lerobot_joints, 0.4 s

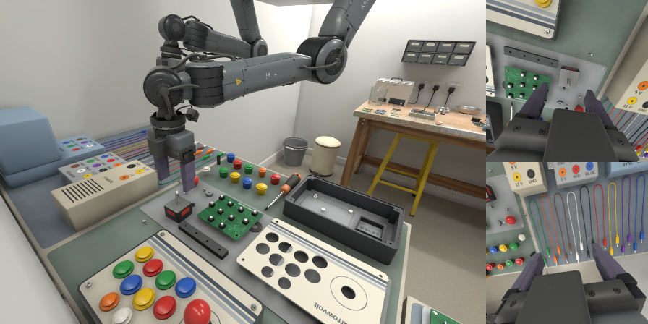R joints -31 -6 8 137 8 -95 -19, 275 -290 223, 17 0 -99, 0 -100 0, 94. L joints 20 -10 -27 65 -7 -87 40, 490 -5 111, 0 0 -100, 8 -100 0, 72. Torso joints 652. Base. Camera 750 375 400, -71 -51 -48, -60 80 4
{"right_j1.pos": -31.2, "right_j2.pos": -6.3, "right_j3.pos": 8.3, "right_j4.pos": 136.6, "right_j5.pos": 8.1, "right_j6.pos": -95.3, "right_j7.pos": -18.7, "right_grip.pos": 100, "left_j1.pos": 19.8, "left_j2.pos": -9.8, "left_j3.pos": -27.0, "left_j4.pos": 65.1, "left_j5.pos": -7.1, "left_j6.pos": -87.1, "left_j7.pos": 40.5, "left_grip.pos": 77, "t1.pos": 651.8, "forward.pos": 0.0, "left.pos": 0.0, "turn_left.pos": 0.0}

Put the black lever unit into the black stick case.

{"right_j1.pos": -31.2, "right_j2.pos": -6.4, "right_j3.pos": 8.4, "right_j4.pos": 136.6, "right_j5.pos": 8.2, "right_j6.pos": -95.3, "right_j7.pos": -18.8, "right_grip.pos": 100, "left_j1.pos": 20.1, "left_j2.pos": -10.3, "left_j3.pos": -27.5, "left_j4.pos": 63.7, "left_j5.pos": -6.8, "left_j6.pos": -85.9, "left_j7.pos": 40.6, "left_grip.pos": 77, "t1.pos": 651.8, "forward.pos": 0.0, "left.pos": 0.1, "turn_left.pos": 0.0}
